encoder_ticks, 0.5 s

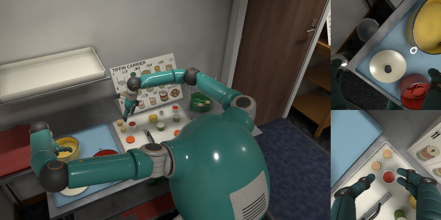R joints 114 25 -75 74 -96 78 -55, 564 101 900, 20 16 -97, 63 -78 0, 48, tips 0 -33 146, 12 33 147, -12 33 147. L joints 97 109 -83 96 -74 78 -49, 430 530 909, 1 -1 -100, 54 -84 1, 126, tips 0 95 131, 12 -95 133, -12 -95 134. Torso joints 409. Base. Camera -433 525 1844, 63 -43 -65, -57 -82 -1
3346,2337,1190,2885,958,2931,1418,48,0,-33,146,12,33,147,-12,33,147,3146,3289,1100,3137,1206,2935,1486,126,0,95,131,12,-95,133,-12,-95,134,409,0,0,2048

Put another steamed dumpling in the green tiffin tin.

3334,2223,1180,2669,930,2861,1348,49,0,-34,146,12,33,147,-12,33,147,3146,3290,1100,3137,1206,2935,1485,126,0,95,131,12,-94,133,-12,-95,134,409,0,0,2048
